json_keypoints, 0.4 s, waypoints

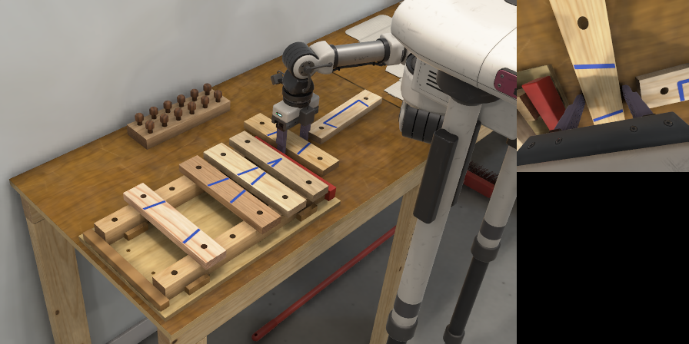R 580 -3 17, 0 0 -100, 2 -100 0, 69. Base. Camera -292 1008 994, 54 -56 -63, -69 -72 4
{"arm": {"points": [579.5, -2.8, 136.7, 579.2, 41.7, 16.8, 580.7, -47.0, 16.7]}, "base": [0.0, 0.0, 0.000]}

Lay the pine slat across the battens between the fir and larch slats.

{"arm": {"points": [579.6, -2.6, 142.6, 579.5, 30.6, 22.7, 580.6, -35.6, 22.6]}, "base": [-0.1, 0.1, 0.000]}
